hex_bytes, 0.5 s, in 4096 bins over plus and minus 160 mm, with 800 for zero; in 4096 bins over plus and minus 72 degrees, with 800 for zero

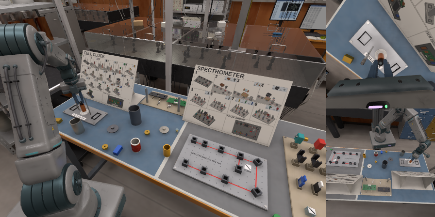R -463 504 708, 0 100 0, 90 0 44, 15. Base. Camera 595, -1 62 78, 100 1 0

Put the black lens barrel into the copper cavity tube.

80680B861800800800E58800800800
